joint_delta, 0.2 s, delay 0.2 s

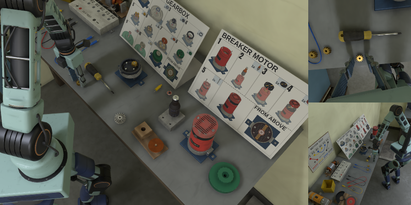R joints -70 32 14 119 -16 30 48, 84 415 32, 0 0 -100, 74 -67 0, 42. Torso joints 388. Base. Camera 346 -371 1005, 5 55 -84, 100 -9 0

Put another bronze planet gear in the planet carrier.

R497506496501498492505500
